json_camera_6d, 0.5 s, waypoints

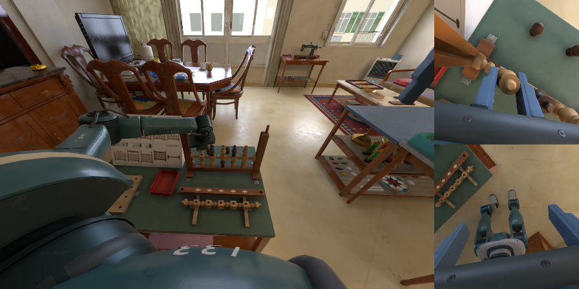R 305 -47 165, 0 76 65, 86 33 -39, 110. L -80 18 722, -14 43 89, 95 -18 23, 25. Base. Head 31 41. Camera 662, 0 -76 -65
{"right": {"position": [0.305, -0.047, 0.165], "rotation": [0.515, -0.558, 0.651, 0.857, 0.335, -0.391], "gripper": 0.110}, "left": {"position": [-0.080, 0.018, 0.722], "rotation": [-0.264, -0.886, 0.383, 0.955, -0.183, 0.234], "gripper": 0.025}, "base": [0.000, 0.000, 0.000], "head": [0.541, 0.707]}

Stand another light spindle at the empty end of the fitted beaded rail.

{"right": {"position": [0.306, -0.047, 0.165], "rotation": [0.515, -0.558, 0.651, 0.857, 0.335, -0.391], "gripper": 0.110}, "left": {"position": [-0.082, 0.022, 0.727], "rotation": [-0.259, -0.888, 0.379, 0.956, -0.181, 0.231], "gripper": 0.015}, "base": [0.000, 0.000, 0.000], "head": [0.540, 0.707]}
